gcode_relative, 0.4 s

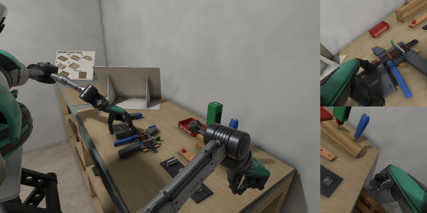R 546 -440 122, 0 1 -100, 100 0 0, 0, tips 15 41 124, 23 50 125, 6 50 125, -10 41 61, -21 40 54. L 444 116 57, 4 -10 -99, -100 1 -4, 76, tips 15 -2 125, 24 -93 126, 7 -94 125, -10 -42 56, -22 -42 51. Base. Camera 188 -630 508, 50 77 -40, 84 -54 0

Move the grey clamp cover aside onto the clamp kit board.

T2 G91 G1 X-27.6 Y19.3 Z-11.2 A7.0 B0.2 C0.2 S61.4
